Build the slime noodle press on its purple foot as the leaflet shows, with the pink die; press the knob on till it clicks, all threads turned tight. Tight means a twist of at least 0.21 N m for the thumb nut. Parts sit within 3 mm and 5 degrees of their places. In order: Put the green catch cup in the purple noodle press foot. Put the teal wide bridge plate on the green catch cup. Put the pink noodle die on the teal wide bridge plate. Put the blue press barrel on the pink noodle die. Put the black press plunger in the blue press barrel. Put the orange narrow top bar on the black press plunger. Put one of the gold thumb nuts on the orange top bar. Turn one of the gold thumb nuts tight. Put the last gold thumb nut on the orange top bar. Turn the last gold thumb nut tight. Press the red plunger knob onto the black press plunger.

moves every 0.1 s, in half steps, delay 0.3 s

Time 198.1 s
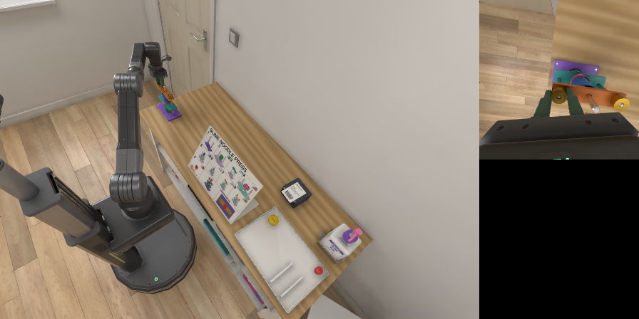C555 R405744550500600500562500422029e399670458

R501498496500614500500
R499498496500614500500
R500498494499614502500
R500498494499612502500
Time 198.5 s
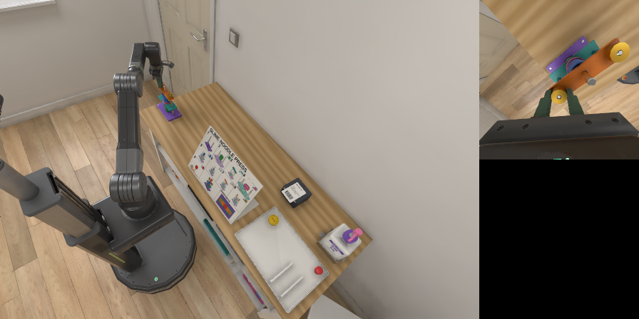C555 R405744551500600500493500400029e399671458

R500498494498612499500
R500498494498614499500
R500498494499614502500
R500498494499614502500
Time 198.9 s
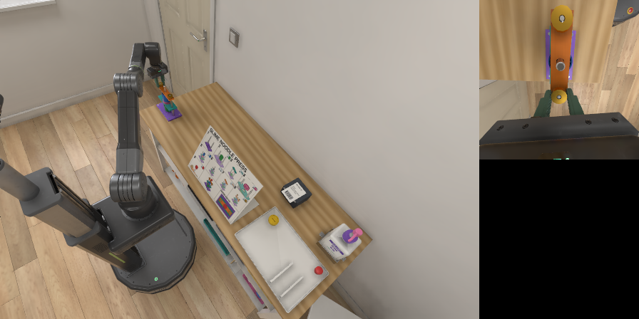C555 R405744551500600501421500439029e399670458

R500498494499614502500
R500498494500612500500
R498498493499612502500
R498498493499614502500
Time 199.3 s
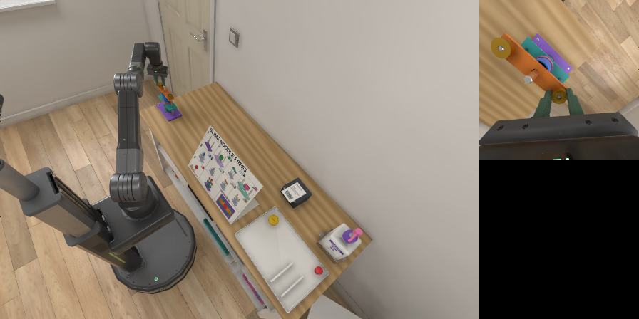C555 R405744551500600500402500519029e399671458

R498498493499614502500
R497498495499612502500
R497498495499612502500
R497498495500614500500
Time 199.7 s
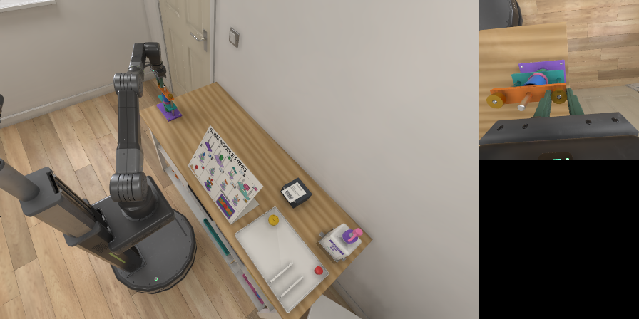C555 R405744551500600500449500586029e399670458

R497498495498614499500
R497498495499612502500
R497498495499612502500
R499498496499606502510
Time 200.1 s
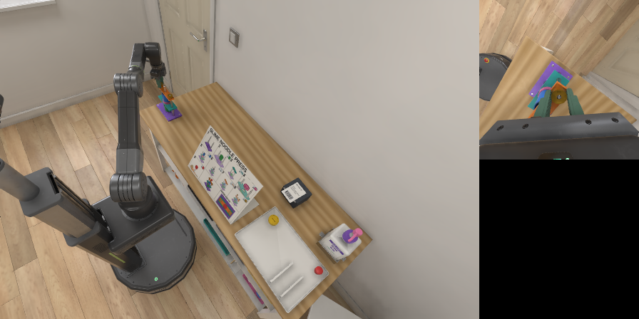C555 R405744550500600500541500591029e399671458

R499498496500568500509
hold
hold
hold
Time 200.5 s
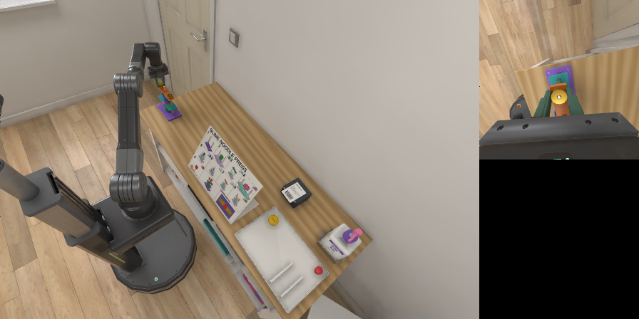C555 R405744550500600500593500537028e399670458

hold
R499498497
hold
hold
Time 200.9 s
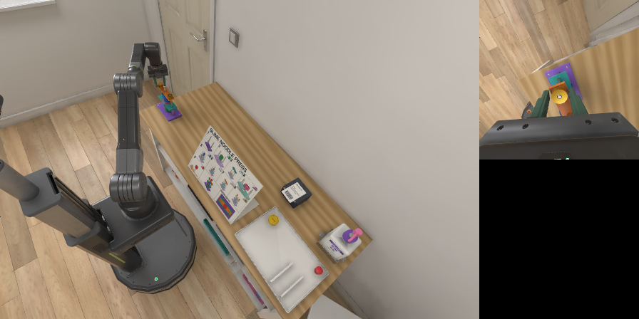C555 R405744550500600500595500533038e399670458

R501498498500454500500
R501498498500406500500
R499498496500388500500
R499496496500386500500
R499496497500386500500
R501498498500388500500
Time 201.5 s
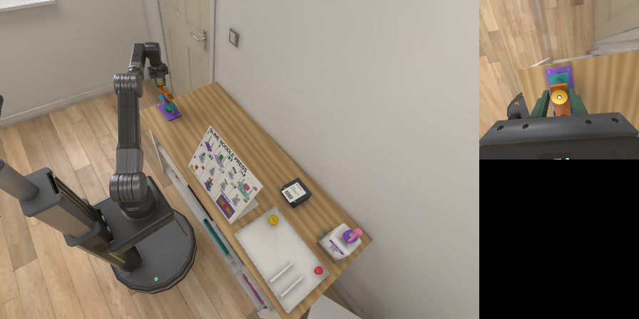C555 R405744550500600500571500571038e399671458

R501498498500388500500
R499498496500388500500
R499498496500386500500
R499496497500386500500
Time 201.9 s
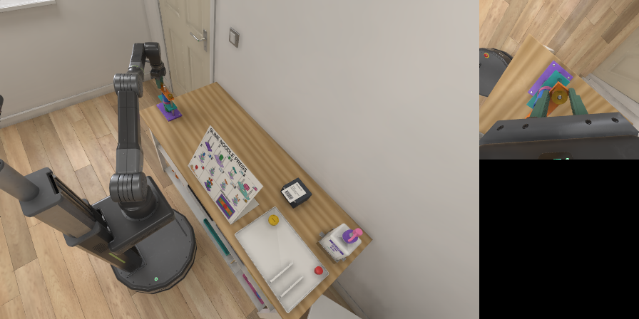C555 R405744550500600500493500600038e399671459

R501498498500388500500
R499498497500388500500
R499498496502386501500
R499498496502386501500
